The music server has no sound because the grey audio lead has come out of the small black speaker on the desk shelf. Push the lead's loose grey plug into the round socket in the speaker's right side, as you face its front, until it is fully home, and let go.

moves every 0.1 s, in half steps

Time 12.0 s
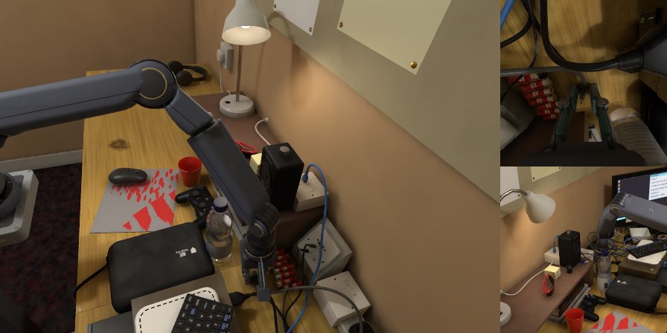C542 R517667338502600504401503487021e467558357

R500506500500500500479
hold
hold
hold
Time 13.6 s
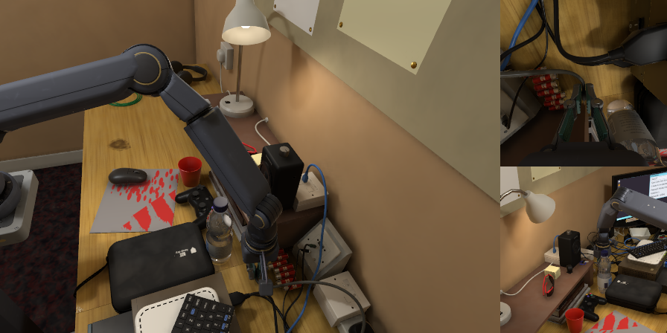C542 R517658337504600504401504486007e465553358

R508416497503494484500
R511410500504492476500e468408483
R512408503504490471500
R514408502505488469500
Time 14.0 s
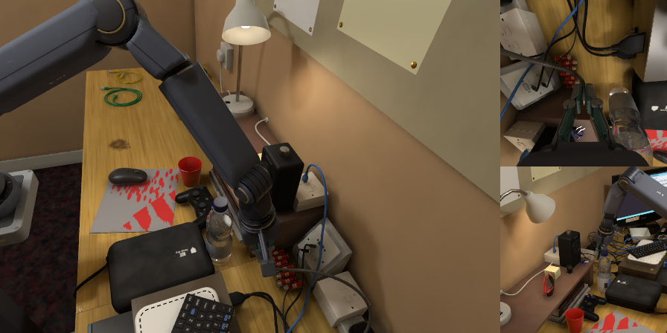C542 R520638337523597508405524480007e458534355

R518414508506488468500
R524420515508490468500
R532430521510490467500
R540440529510490467500
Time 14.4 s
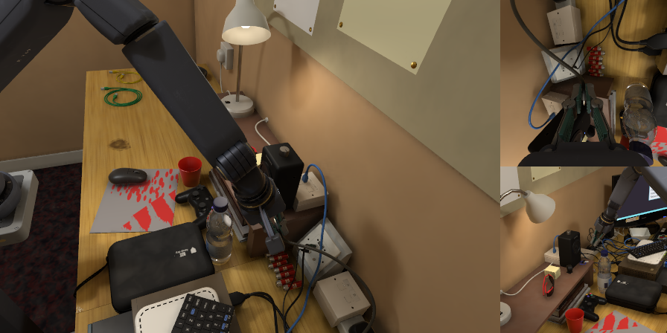C542 R525623340542589515414545475007e450520347

R543444531510490469500
R541448532510490469500
R533460535510492474500
R520474538509494480500e498496471
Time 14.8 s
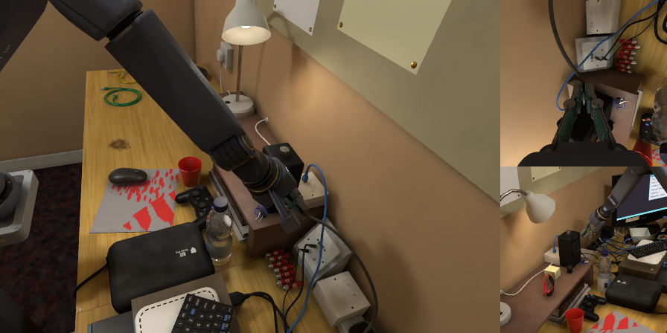C542 R534612348561575525429566474007e447515338

R513484534507496485500e499498487
R506492525505498489500e501500503
R502498514
R502500505501498498500
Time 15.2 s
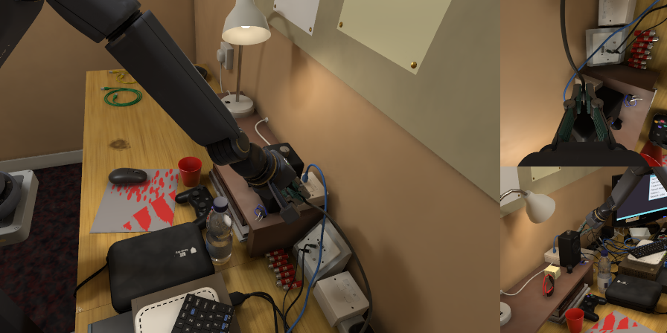C542 R535610353565571528434571475007e447515336

hold
R500500500
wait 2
R501494507
R502490514
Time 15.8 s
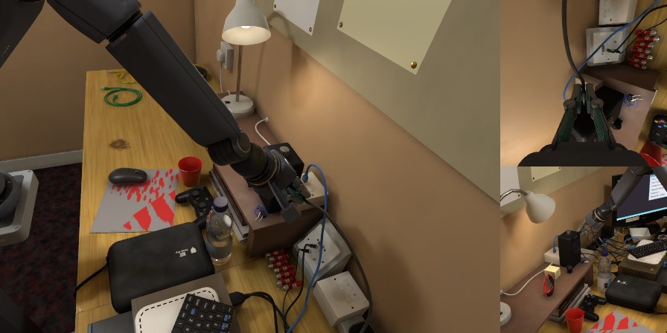C542 R535610353565571529434571475007e447515336

R502492516
R499498513
R498500510
R499502506
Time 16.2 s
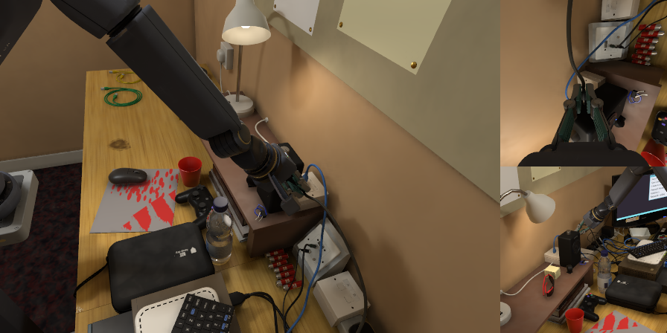C542 R535609356565571529434571475007e447515338

R500502504
R500502504
R499502506
R500502504
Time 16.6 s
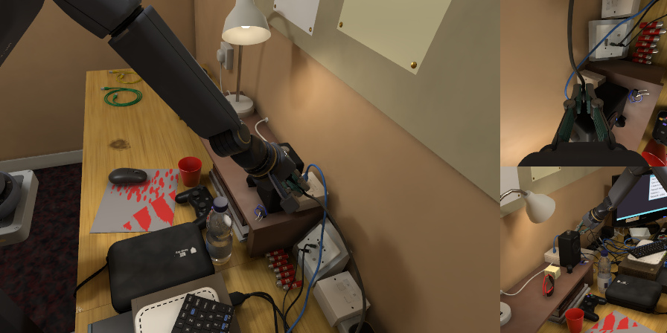C542 R535609357565571529434571475007e447515338

R500500504
R498502505501500498500
R495504506506500487500
R495504506509498475500
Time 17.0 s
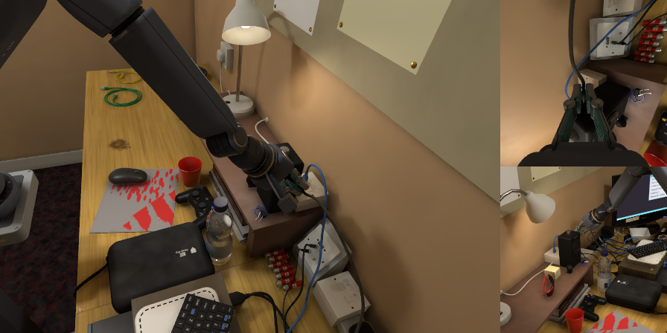C542 R535610358568567530437574477007e447515342

R498502505510498469500e508518550
R498502504510498467500e515526540
R498504504517500457500
R498506504521500444500
